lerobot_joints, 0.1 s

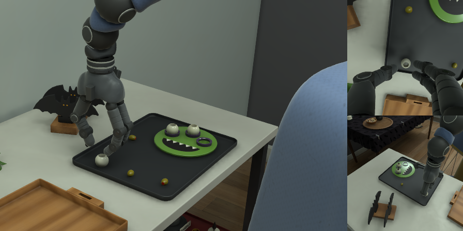R joints 131 -9 -126 98 -42 35 -21, 661 242 69, 0 -1 -100, -77 -64 0, 37, tips 0 -30 176, 15 29 178, -15 29 179. Torso joints 497. Camera -434 597 670, 82 -40 -42, -42 -91 6
{"j1.pos": 131.4, "j2.pos": -9.5, "j3.pos": -125.7, "j4.pos": 97.6, "j5.pos": -42.4, "j6.pos": 35.1, "j7.pos": -21.1, "grip.pos": 24, "thumb_x.pos": 0.0, "thumb_y.pos": -30.0, "thumb_z.pos": 176.5, "index_x.pos": 15.2, "index_y.pos": 29.0, "index_z.pos": 178.3, "middle_x.pos": -15.2, "middle_y.pos": 29.3, "middle_z.pos": 178.6, "t1.pos": 497.3}

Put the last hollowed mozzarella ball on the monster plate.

{"j1.pos": 131.0, "j2.pos": -9.5, "j3.pos": -125.9, "j4.pos": 97.7, "j5.pos": -42.3, "j6.pos": 34.7, "j7.pos": -21.0, "grip.pos": 23, "thumb_x.pos": 0.0, "thumb_y.pos": -27.6, "thumb_z.pos": 176.5, "index_x.pos": 15.2, "index_y.pos": 26.0, "index_z.pos": 178.3, "middle_x.pos": -15.2, "middle_y.pos": 26.3, "middle_z.pos": 178.5, "t1.pos": 497.0}
